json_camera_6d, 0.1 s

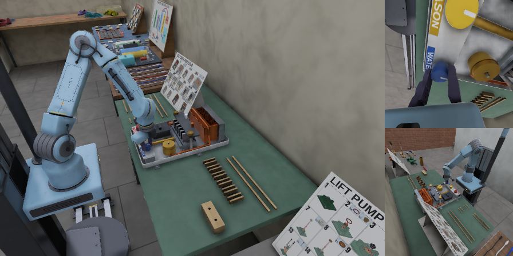R -197 75 1123, 3 82 57, 61 -47 64, 31. Base. Camera 772, -3 -82 -57
{"arm": {"position": [-0.197, 0.075, 1.123], "rotation": [-0.793, -0.324, 0.516, 0.609, -0.467, 0.642], "gripper": 0.031}, "base": [0.000, 0.000, 0.000]}

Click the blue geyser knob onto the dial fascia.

{"arm": {"position": [-0.197, 0.084, 1.129], "rotation": [-0.793, -0.326, 0.515, 0.609, -0.467, 0.641], "gripper": 0.000}, "base": [0.000, 0.000, 0.000]}
